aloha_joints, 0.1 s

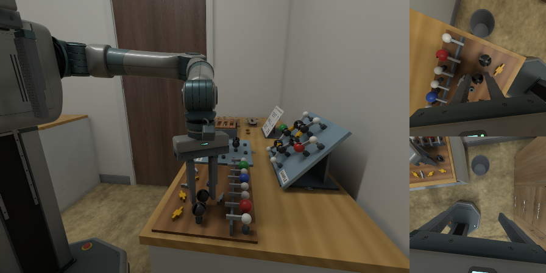R joints 122 41 -103 127 -67 83 -99, 453 -173 288, 0 0 -100, 0 -100 0, 128. L joints 86 27 -100 92 85 -78 20, 637 122 37, 1 0 -100, -71 -71 0, 42. Torso joints 657. Base. Camera 834 -285 337, -40 87 -29, 91 42 -2
[1.499, 0.477, -1.748, 1.603, 1.490, -1.358, 0.355, 0.33, 2.122, 0.724, -1.806, 2.211, -1.161, 1.448, -1.727, 1.00, 0.657, 0.000, 0.000, 0.000]

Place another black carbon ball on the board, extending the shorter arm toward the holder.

[1.499, 0.476, -1.748, 1.602, 1.491, -1.359, 0.354, 0.30, 2.122, 0.724, -1.806, 2.211, -1.161, 1.448, -1.727, 1.00, 0.657, 0.000, 0.000, 0.000]
